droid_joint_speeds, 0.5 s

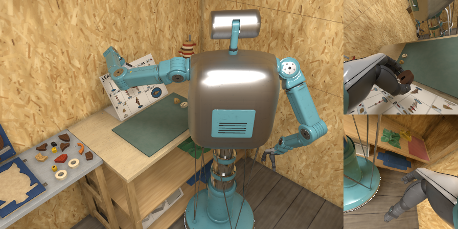R joints -31 28 -17 80 43 -19 -23, 100 -281 638, -28 3 -96, 91 34 -25, 96, tips 15 -12 123, 21 106 124, 4 106 125. L joints 24 72 -8 66 106 -101 -89, 350 539 1061, -7 -1 -100, -25 97 0, 35, tips 16 -21 124, 21 -71 125, 4 -72 125. Torso joints 419. Base. Camera -1119 152 1950, 79 9 -61, 8 -100 -5

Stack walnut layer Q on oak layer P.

[0.00, 0.00, 0.00, 0.00, 0.00, 0.00, 0.00, 0.00, 0.000, 0.000, 0.000, 0.000, 0.000, 0.000, 0.000, 0.000, 0.000, 0.09, -0.02, -0.01, 0.01, -0.03, 0.03, 0.17, 0.79, 0.000, 0.000, 0.000, 0.000, 0.000, 0.000, 0.000, 0.000, 0.000, 0.000, 0.000, 0.000, 0.000]
